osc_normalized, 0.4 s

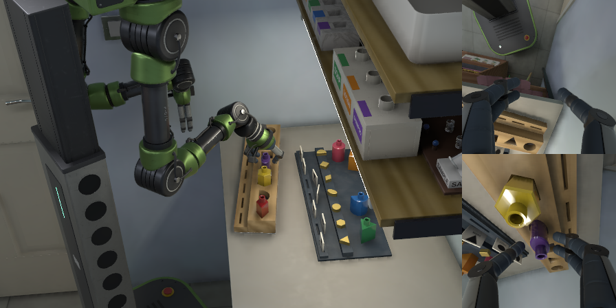R 461 -102 899, 31 26 -91, -60 80 2, 44, tips 0 -31 145, 12 30 147, -12 30 147. L 335 191 939, 0 1 -100, 38 93 0, 60, tips 0 39 145, 12 -38 146, -12 -38 146. Base. Camera -474 -1446 2108, 42 69 -59, 84 -55 -5

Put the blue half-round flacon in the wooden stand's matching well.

[0.084, -0.333, 0.154, -0.004, 0.047, -0.258, 0.31, 0.000, 0.000, 0.000, 0.000, 0.000, 0.000, 0.000, 0.000, 0.000, 0.000, 0.000, 0.000, 0.000, 0.000, 0.000, 0.05, 0.000, 0.000, 0.000, 0.000, 0.000, 0.000, 0.000, 0.000, 0.000, 0.000, 0.000, 0.000]
